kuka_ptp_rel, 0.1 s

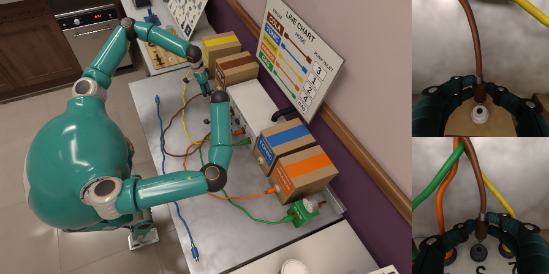R joints 115 41 -69 84 85 -84 -27, 589 4 54, 20 14 -97, -11 99 12, 13, tips 0 -15 144, 12 15 145, -12 17 146. L joints 131 74 -101 98 101 -68 -45, 587 229 55, 22 -6 -97, 8 100 -5, 13, tips 0 15 144, 12 -14 146, -12 -16 146. Torso joints 374. Base. Camera 263 -603 995, 20 51 -83, 93 -36 0

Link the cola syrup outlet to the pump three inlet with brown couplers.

R: PTP_REL {A1 0.02, A2 -0.05, A3 0.03, A4 -0.41, A5 0.04, A6 -0.01, A7 -0.35}
R: GRIP(0.0)
L: PTP_REL {A1 -0.04, A2 -0.43, A3 0.08, A4 -0.68, A5 0.29, A6 -0.30, A7 -0.33}
L: GRIP(0.0)
